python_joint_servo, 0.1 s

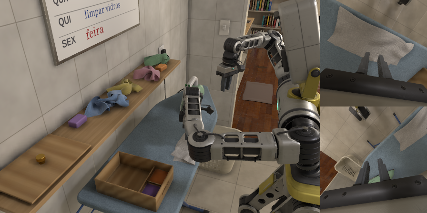R joints 141 63 -118 126 -63 91 -88, 329 -243 1089, 5 2 -100, 56 83 4, 22. L joints 82 13 -80 88 -101 96 82, 448 -3 948, 5 -1 -100, -14 99 -2, 22. Torso joints 406. Base. Camera 236 941 1653, 30 -81 -50, -94 -33 -2
right.servo_j([2.464, 1.108, -2.054, 2.193, -1.105, 1.589, -1.544])
right.gripper.move(0.022)
left.servo_j([1.424, 0.224, -1.395, 1.542, -1.759, 1.683, 1.431])
left.gripper.move(0.022)
torso.move(0.406)
base.move(0.000, 0.000, 0.000)

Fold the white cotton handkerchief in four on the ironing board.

right.servo_j([2.475, 1.118, -2.024, 2.154, -1.062, 1.670, -1.685])
left.servo_j([1.420, 0.180, -1.411, 1.459, -1.751, 1.669, 1.274])
